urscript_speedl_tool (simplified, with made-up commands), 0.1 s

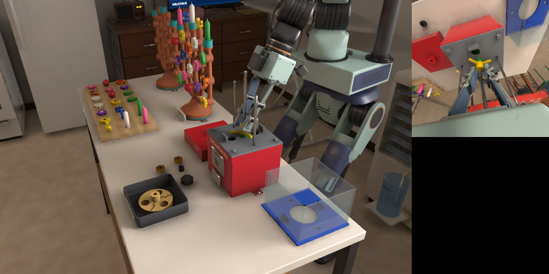R 86 406 765, -41 89 -19, 41 -1 -91, 21. Base. Camera 578, -1 51 86, 100 3 0

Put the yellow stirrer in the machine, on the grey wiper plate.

speedl(in_tool([0.000, -0.004, -0.006, 0.00, 0.00, 0.00]), a=5)
rq_move(185)
set_base([0.000, 0.000, 0.00])
